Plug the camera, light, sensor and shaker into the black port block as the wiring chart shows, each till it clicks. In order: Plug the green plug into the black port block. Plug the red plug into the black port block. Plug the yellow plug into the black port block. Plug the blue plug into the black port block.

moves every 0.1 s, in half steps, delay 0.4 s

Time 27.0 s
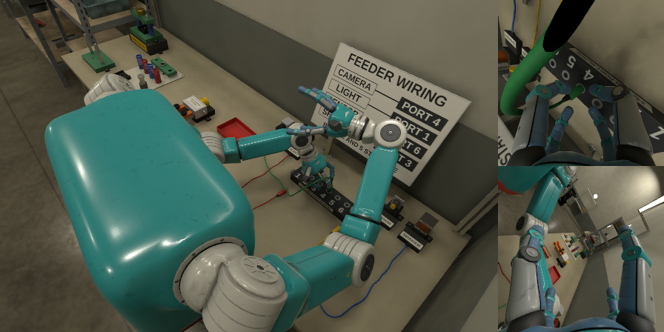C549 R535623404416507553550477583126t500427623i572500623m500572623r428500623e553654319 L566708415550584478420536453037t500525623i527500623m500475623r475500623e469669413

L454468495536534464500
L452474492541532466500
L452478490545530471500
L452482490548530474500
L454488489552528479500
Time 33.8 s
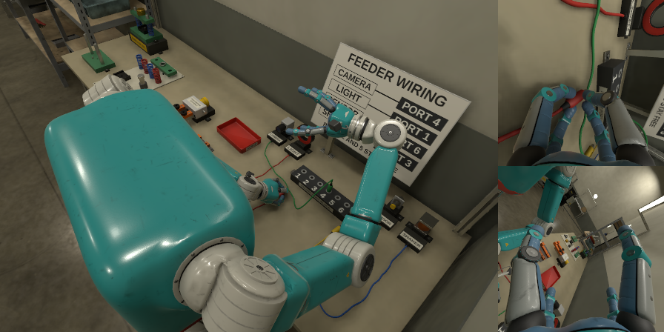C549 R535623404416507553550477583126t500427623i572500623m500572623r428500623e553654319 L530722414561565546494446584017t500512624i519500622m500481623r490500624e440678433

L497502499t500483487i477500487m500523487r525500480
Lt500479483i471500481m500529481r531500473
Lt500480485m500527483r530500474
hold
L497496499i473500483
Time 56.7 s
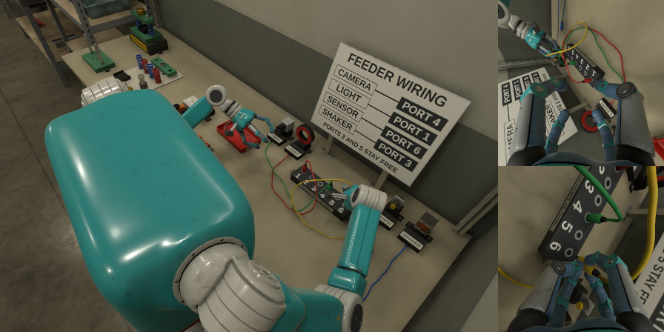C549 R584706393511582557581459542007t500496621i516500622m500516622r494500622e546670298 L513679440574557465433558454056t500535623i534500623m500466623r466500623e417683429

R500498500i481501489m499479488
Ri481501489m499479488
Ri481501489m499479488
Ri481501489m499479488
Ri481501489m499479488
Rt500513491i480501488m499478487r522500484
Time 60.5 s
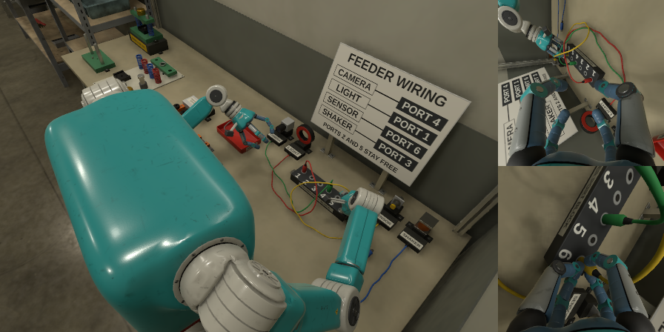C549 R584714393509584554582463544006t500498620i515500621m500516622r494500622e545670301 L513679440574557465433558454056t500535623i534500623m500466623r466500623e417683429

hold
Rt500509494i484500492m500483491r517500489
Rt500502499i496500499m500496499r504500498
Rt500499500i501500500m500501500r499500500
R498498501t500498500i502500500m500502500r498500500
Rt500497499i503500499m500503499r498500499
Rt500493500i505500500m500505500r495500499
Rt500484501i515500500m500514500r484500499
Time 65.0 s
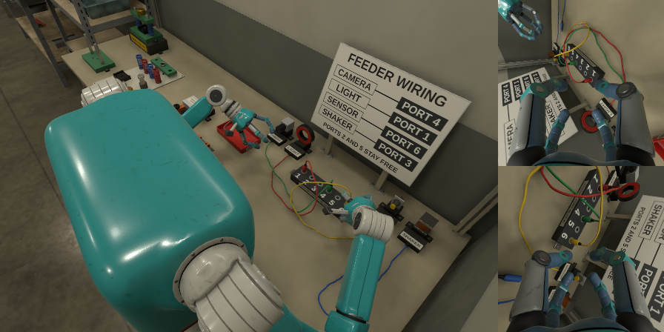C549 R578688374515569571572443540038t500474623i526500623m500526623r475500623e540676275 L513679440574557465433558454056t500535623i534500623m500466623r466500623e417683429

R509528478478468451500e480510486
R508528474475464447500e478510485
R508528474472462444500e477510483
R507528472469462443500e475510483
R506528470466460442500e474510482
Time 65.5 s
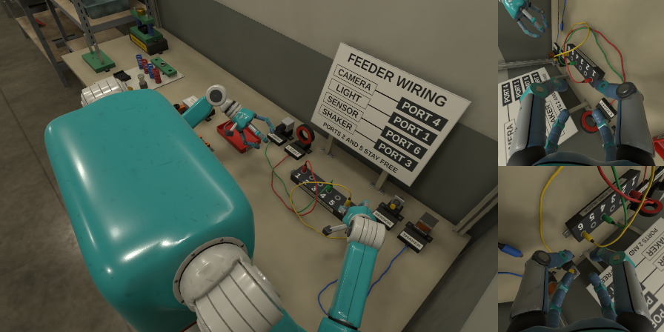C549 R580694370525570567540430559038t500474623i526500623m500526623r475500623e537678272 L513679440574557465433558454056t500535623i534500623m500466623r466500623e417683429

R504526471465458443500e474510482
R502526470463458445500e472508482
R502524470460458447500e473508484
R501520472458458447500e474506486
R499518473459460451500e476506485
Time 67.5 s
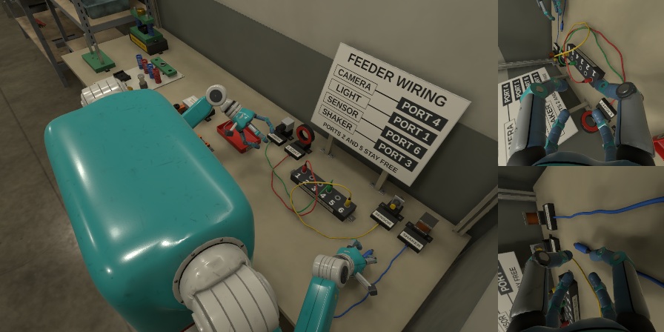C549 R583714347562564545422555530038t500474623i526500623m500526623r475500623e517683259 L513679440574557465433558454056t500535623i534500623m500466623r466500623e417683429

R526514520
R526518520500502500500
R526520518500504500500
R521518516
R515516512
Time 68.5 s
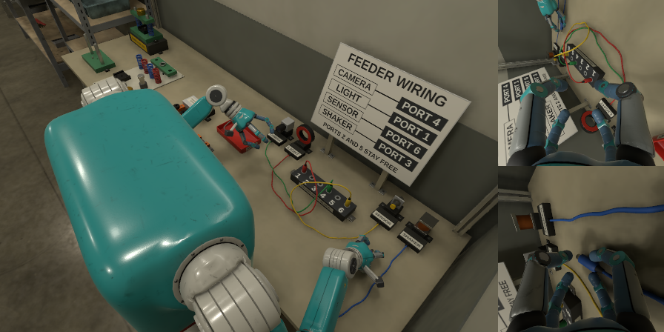C549 R593721355564564544423555533037t500474623i525500622m500525622r475500623e523684268 L513679440574557465433558454056t500535623i534500623m500466623r466500623e417683429

Rm500504502
Rt500503501i500500502m500499502r504500500
R497506499t500504500i497500501m500497501r505500500
Rt500505500i497500501m500496501r505500500
R495504498t500505500i496500500m500495500r506500500
R494504496t500505500i501500500m500501500r505500500
R495504498t500505500m500501500r506500500
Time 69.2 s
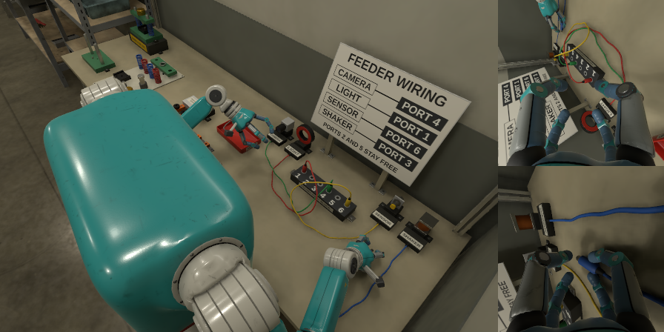C549 R593722355563564544423555533035t500475623i523500623m500523623r475500623e523684269 L513679439574557465433558454056t500535623i534500623m500466623r466500623e417683429

R495504498t500505500r506500500
Rt500505500i502500501r506500500
Rt500505500r506500500
Rt500505500r506500500
Rt500505500r506500500
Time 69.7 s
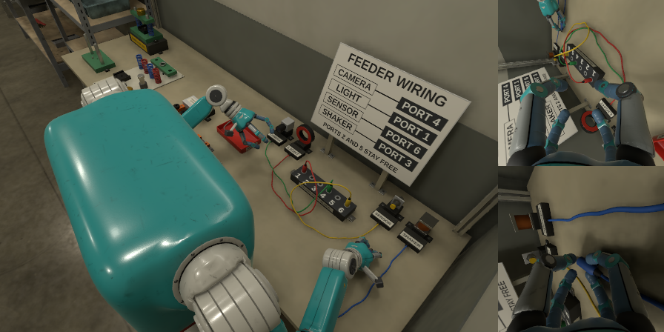C549 R592722355564563544423555533022t500483623i519500622m500519623r483500624e522684269 L513679440574557465433558454056t500535623i534500623m500466623r466500623e417683429

Rt500505500r506500500
Rt500505500r507500499
Rt500505500
Rt500502498i499500499m500498499r505500497
R495496498t500507495i491500496m500490496r513500492
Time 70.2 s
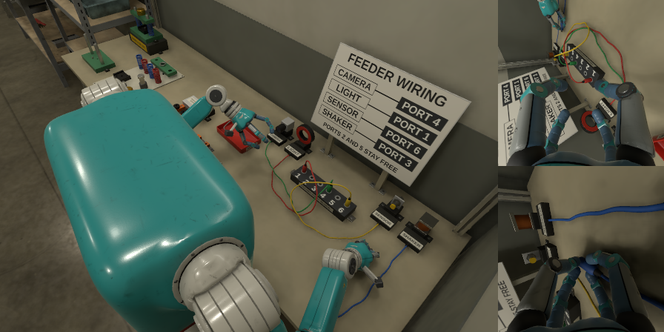C549 R592722355564563544423555533015t500490623i519500623m500519623r491500624e522684269 L513679440574557465433558454056t500535623i534500623m500466623r466500623e417683429

R495482498t500515489i479500489m500479488r524500482
R499458503t500518487i474500485m500474484r528500478e504498499
R501440508t500514491i479500489m500480489r523500483e510498505
R502428518i480500489e520494514
R503424526e528492524
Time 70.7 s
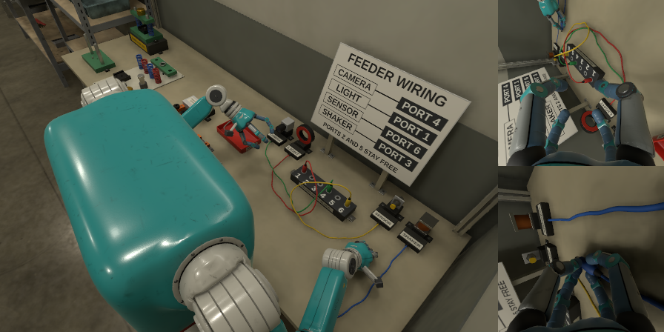C549 R592722354563564544423554533012t500493623i519500622m500518623r494500624e522684269 L513679440574557465433558454056t500535623i534500623m500466623r466500623e417683429

R502438529e525494527
R501456527
R502476516
hold
hold
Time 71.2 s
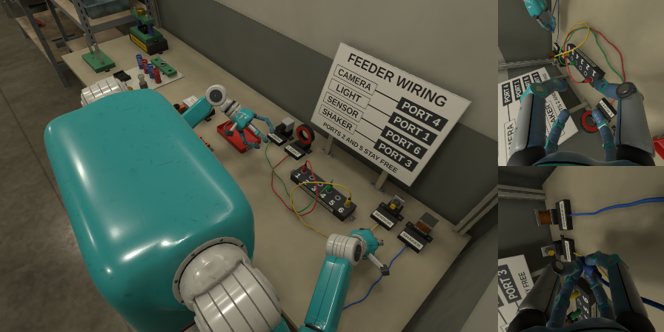C549 R593705359563564544423554533008t500495622i517500622m500516622r495500623e528682273 L513679440574557465433558454056t500535623i534500623m500466623r466500623e417683429

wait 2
R498498501
R495498504499504503500
R493498509498508505500e510496516
R490498512496512506500e518492519
R488498513494514508500e520492525
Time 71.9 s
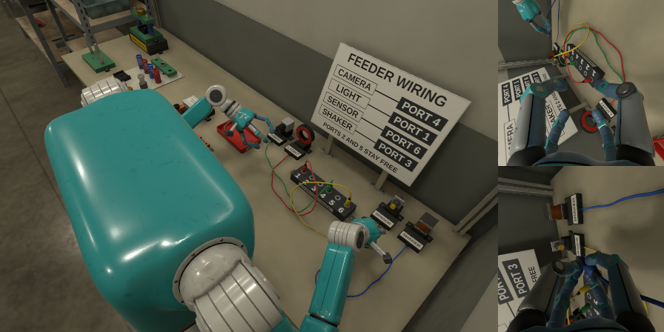C549 R593701362563564544423554533008t500495622i517500622m500516622r495500623e529682275 L513679440574557465433558454056t500535623i534500623m500466623r466500623e417683429

R485496516493518511500e521492535
R482496521494522513500e526488544
R479498525493526517500e529482551
R477496525493532522500e532476561
R474496528492538526500e535468573
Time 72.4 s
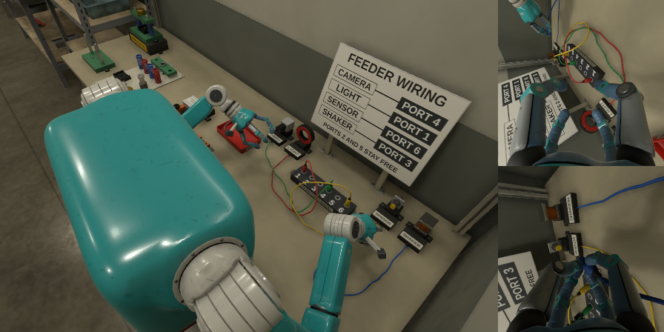C549 R591701364564568536423552537008t500495622i517500622m500516622r495500623e532681279 L513679440574557465433558454056t500535623i534500623m500466623r466500623e417683429

R469496532493546532500t500514491i479500488m500480488r524500482e534462583
R469496532494554536500t500516489i476500485m500477486r527500479e529456587
R469496532500560540500t500518487i473500483m500474483r529500476e523454583
R467494531505566543500t500519486i472500481m500473482r530500474e517454572
R468494529512568545500e513460555
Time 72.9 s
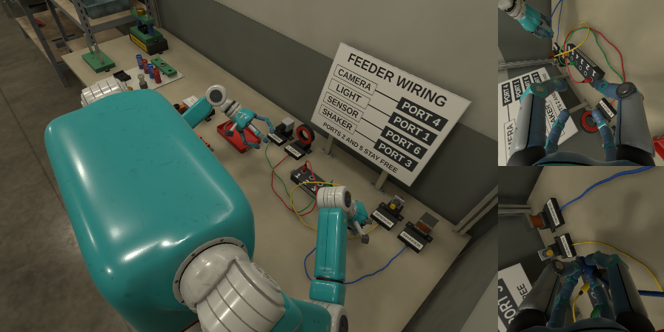C549 R585701370557581514428542556008t500495622i517500622m500516622r495500623e540675294 L513679440574557465433558454056t500535623i534500623m500466623r466500623e417683429

R468494529518570544500t500516489i475500485m500477486r527500479e509470537
R468494529524572542500t500517488i474500483m500475484r529500476e506484517
R467494527529574539500t500513492i480500489m500482490r523500484e502500499
R468494524533572533500t500515491i477500487m500479488r525500481e497516480
R470494523537570527500t500517488i475500484m500476485r528500477e491530463
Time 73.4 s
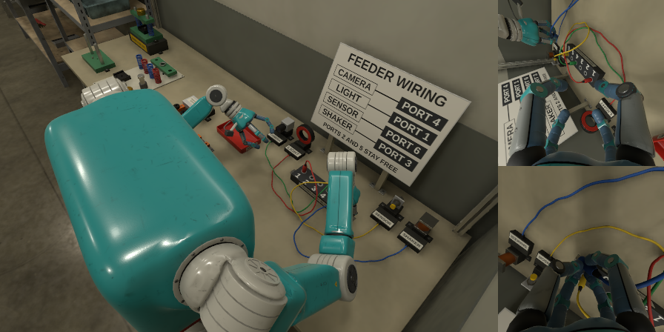C549 R575701379519598491466515593007t500495621i517500622m500515621r495500623e546662316 L513679440574557465433558454056t500535623i534500623m500466623r466500623e417683429

R470494523540568522500t500519486i472500481m500473482r530500474e484538455
R468496524540564516500e475542449
R468494522538560512500e473542448
R468494522539556507500e469540449
R468494522535552502500e467536455
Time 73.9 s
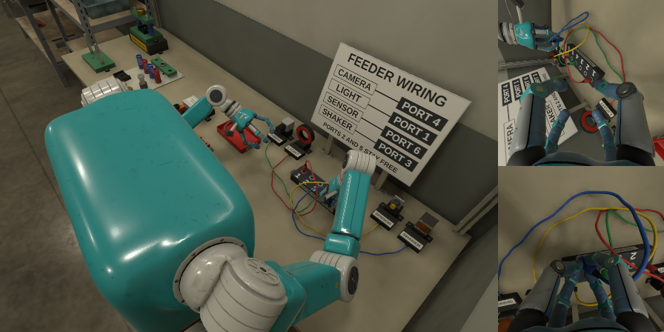C549 R566700387490598516526487596007t500495622i517500622m500515622r495500623e546665313 L513679440574557465433558454056t500535623i534500623m500466623r466500623e417683429

R469494520532546499500e470528464
R468494518528540496500t500516489i476500485m500476485r527500478e473522472
R470496517524534496500t500512492i480500489m500481489r523500483e475518479
R474496516519528495500e479514488
R477496513518524496500e483510493
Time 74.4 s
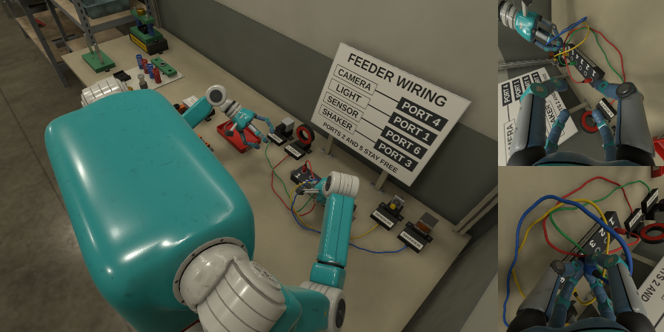C549 R558699394502585553573463558006t500496621i517500622m500515622r495500623e538675300 L513679440574557465433558454056t500535623i534500623m500466623r466500623e417683429

R479494512515520495500e488506496
R480496509511518496500e490504501
R484496508509514497500e492504503
R487496507508510497500e495502504
R491496505506508498500e497500503
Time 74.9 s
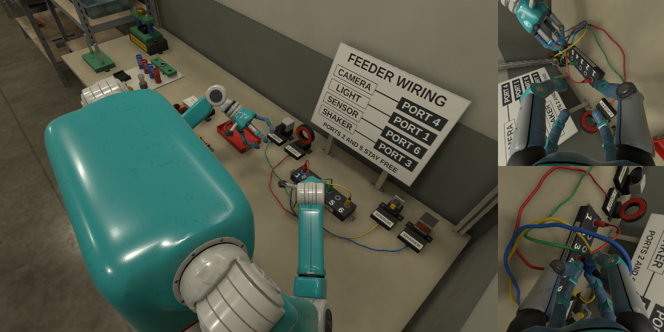C549 R551699400524571566584450523007t500495622i517500622m500515622r495500623e532680295 L513679440574557465433558454056t500535623i534500623m500466623r466500623e417683429

R492496503e497500503
R496498499499502498500e499500503
R497498499
hold
hold
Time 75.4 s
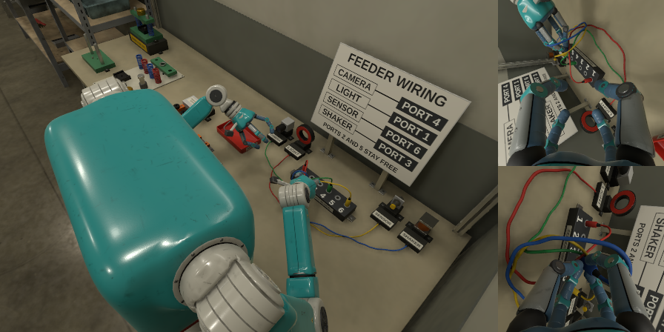C549 R548698402534565568584446509007t500495622i517500622m500515622r495500623e530681295 L513679440574557465433558454056t500535623i534500623m500466623r466500623e417683429

R500510500497500503500
R501524502489500506500
R510532509482500509500
R518532519477500513500
R529522528477500513500
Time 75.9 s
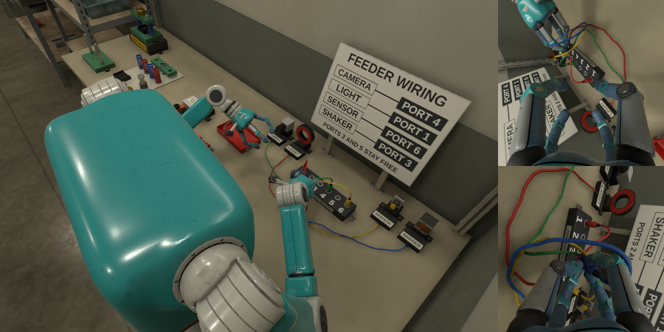C549 R547699402535565567584447508007t500495622i517500622m500515622r495500623e530681296 L513679440574557465433558454056t500535623i534500623m500466623r466500623e417683429

R537508531483500511500
R540500535489500506500
R538498535493500505500
R537498531
R533498526
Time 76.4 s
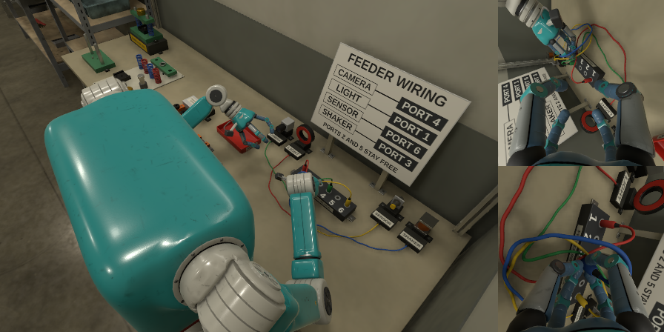C549 R552706406528579555588456517007t500495622i517500622m500515622r495500623e533677305 L513679440574557465433558454056t500535623i534500623m500466623r466500623e417683429

R525496521
R515496514
R506496506
hold
R500496500
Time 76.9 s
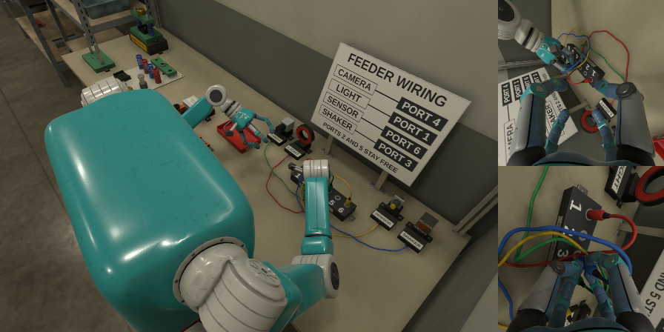C549 R562707415526582551590460518007t500495622i517500622m500515622r495500623e538669316 L513679440574557465433558454056t500535623i534500623m500466623r466500623e417683429

hold
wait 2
R500506500496500501500t500515490i477500487m500478487r526500480
R503512501491500503500t500515489i476500486m500478486r526500479
R501514502m500477486
R500512500497500503500
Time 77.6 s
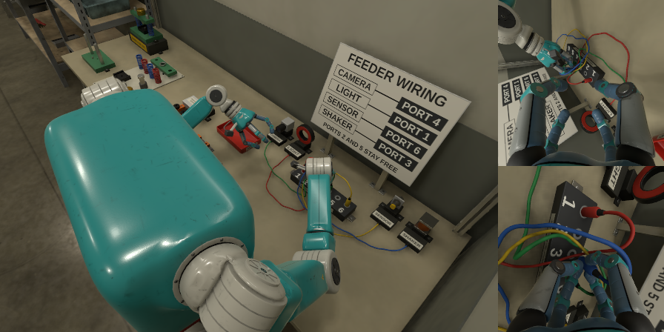C549 R564707416526582551590460518007t500495622i517500622m500515622r495500623e538668318 L513679440574557465433558454056t500535623i534500623m500466623r466500623e417683429

R499510498
R499508498t500515490
R499510498
R499510498498500501500
R497510499
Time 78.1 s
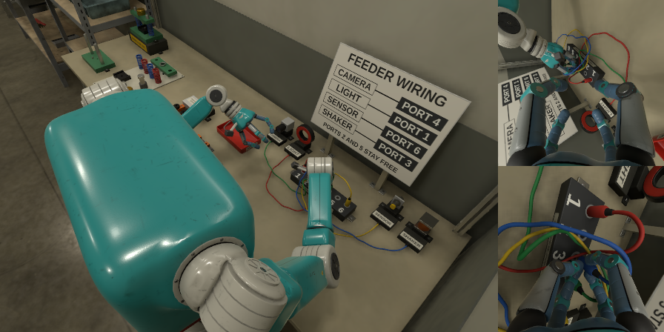C549 R564710416524585547591463520006t500496621i517500622m500515622r495500623e538667320 L513679440574557465433558454056t500535623i534500623m500466623r466500623e417683429

R497514499498500501500t500517488i473500483m500474483r529500476
Rt500519486i470500480m500471480r532500472
R499510498t500521483i468500476m500469476r534500467
hold
Rm500469477r534500468
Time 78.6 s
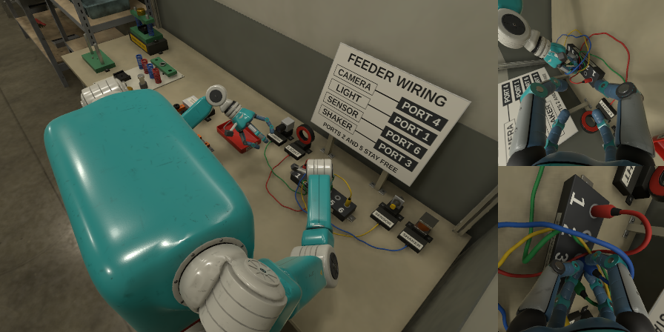C549 R564712416524585547591463520006t500496621i517500622m500515622r495500623e538667320 L513679439574557465433558454056t500535623i534500623m500466623r466500623e417683429

Ri468500477
R497514499
R497520499497500503500
R497524499
R497528499
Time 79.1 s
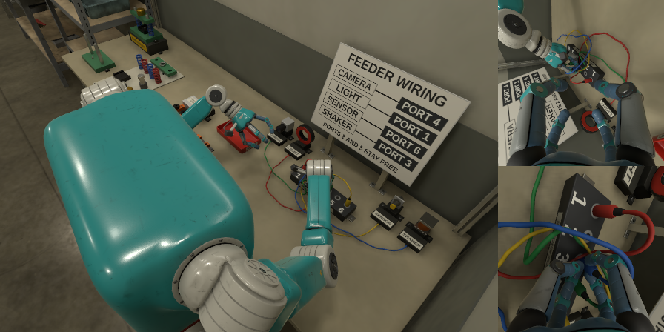C549 R564713416525585547590462521005t500497621i516500621m500515621r495500623e537667321 L513679439574557465433558454056t500535623i534500623m500466623r466500623e417683429

R497532497e501500504
R497530497495500504500t500520484
R497530497
R497528497
R497518499497500503500
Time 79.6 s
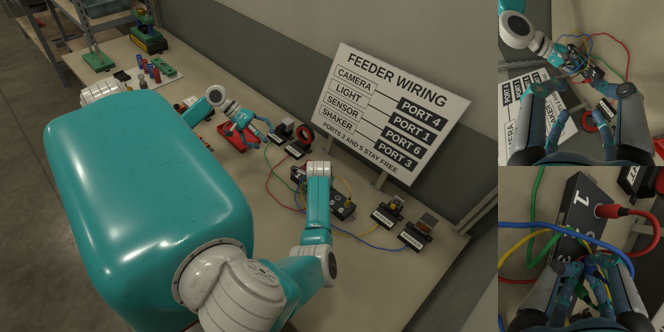C549 R565715416525585547590462521005t500497620i516500621m500515621r495500623e538667321 L513679439574557465433558454056t500535623i534500623m500466623r466500623e417683429

R497506499499500503500
R498498501501500502500
R500492500
hold
R498496501t500518486i471500480m500472480r532500471
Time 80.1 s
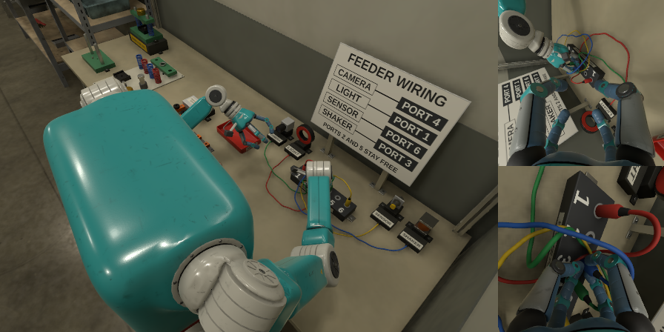C549 R565714416524585547590463521005t500497620i516500621m500515621r495500623e538666321 L513679439574557465433558454056t500535623i534500623m500466623r466500623e417683429

R498498501t500519485i470500478m500470478r533500469
Rt500520484i468500477m500469477r534500468
Rt500518486i471500480m500472480r532500471
Rt500515490i475500485m500476485r528500478
Rt500516489i474500484m500475484r529500476
Rt500507494i481500490m500482490r519500485
Rt500491500i496500498m500497498r497500496
Rt500484501i508500501m500509501r481500499
Rt500482502i510500501m500511501r480500501
Rt500484502i510500501m500511501
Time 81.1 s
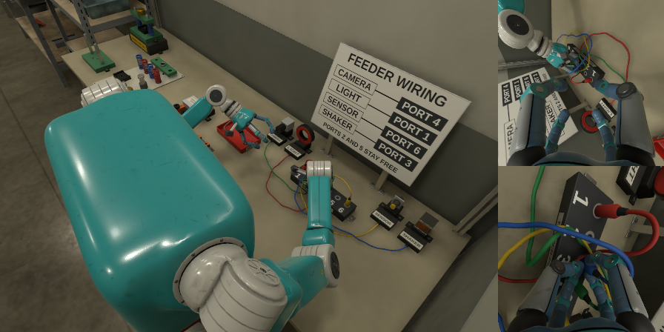C549 R564714416524585547591463521006t500496621i517500622m500515622r495500623e538666320 L513679440574557465433558454056t500535623i534500623m500466623r466500623e417683429

R500498500t500486503i509500501m500510501
Rt500487503i508500501m500508501
Rt500487504i507500502r496500501
R499500496t500487504r496500501
R497498497t500486504i506500502r496500501
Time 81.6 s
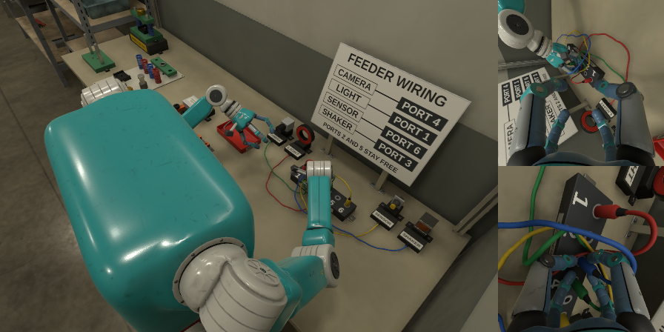C549 R564714416524585547591463520027t500482620i522500622m500523622r478500623e538666320 L513679440574557465433558454056t500535623i534500623m500466623r466500623e417683429

R496494495t500486504m500504501r497500500
R495486491i504500501r499500500
R493478486t500493502i501500500m500502500r502500499
R489466481501500497500t500505499i493500498m500494498r508500498
R481446471507500495500t500514496i487500496m500488496r513500496
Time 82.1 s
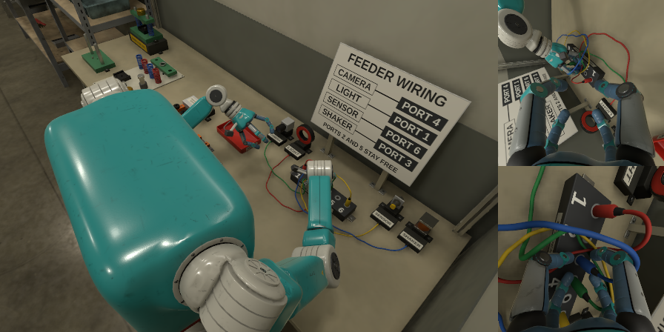C549 R564713416524585547591463520037t500477621i527500623m500527623r474500623e538667320 L513679440574557465433558454056t500535623i534500623m500466623r466500623e417683429

R473430461514500493500t500518494i482500493m500482493r518500493
R469422454520500491500t500499500i505500501m500503501r495500501
R467422448521500488500t500494502i510500503m500508503
R465422449521500488500e497520444
R464426453519500489500m500505502r494500502e496516453
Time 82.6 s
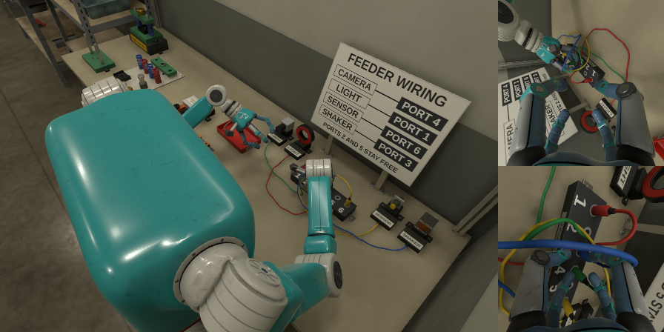C549 R562706412525584549590462520035t500474623i521500622m500523622r479500622e539669314 L513679440574557464433558454056t500535623i534500623m500466623r466500623e417683429

R469440462516500492500i502500501e494512466
R475456473511500494500
R486476486
R496492495502500499500
hold
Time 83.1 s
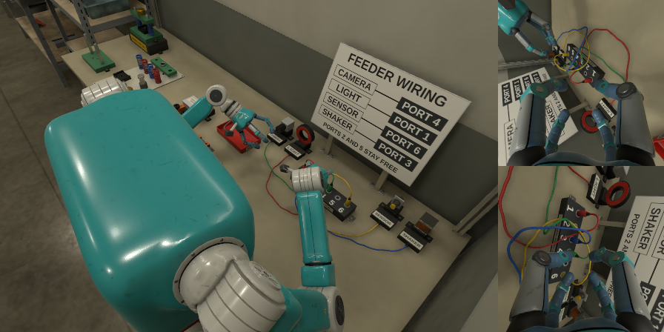C549 R553685399533570564586450511037t500475623i525500623m500525623r475500623e538676299 L513679440574557464433558454056t500535623i534500623m500466623r466500623e417683429

hold
hold
hold
hold
hold
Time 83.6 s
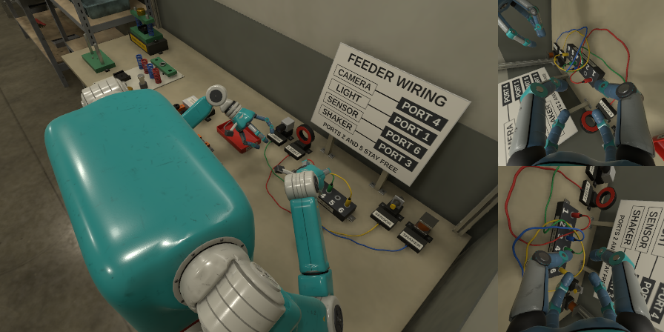C549 R550679395534565567584447508038t500474623i526500623m500526623r474500623e537677296 L513679440574557465433558454056t500535623i534500623m500466623r466500623e417683429

hold
hold
hold
hold
hold
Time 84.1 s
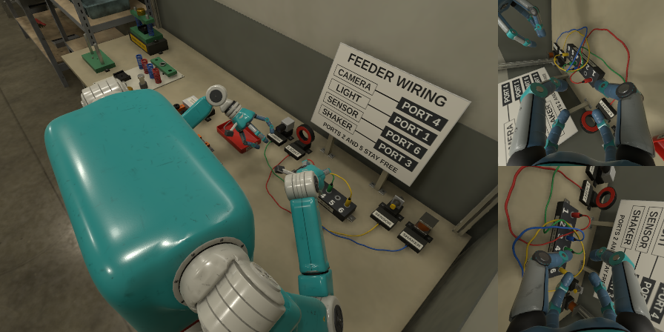C549 R550679395534566567584447509038t500474623i526500623m500526623r474500623e537677296 L513679440574557465433558454056t500535623i534500623m500466623r466500623e417683429

hold
hold
hold
hold
hold
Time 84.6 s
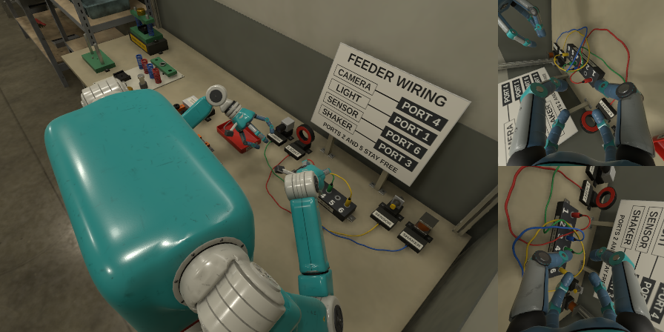C549 R550679395534566567584447509038t500474623i526500623m500526623r474500623e537677296 L513679440574557465433558454056t500535623i534500623m500466623r466500623e417683429

done
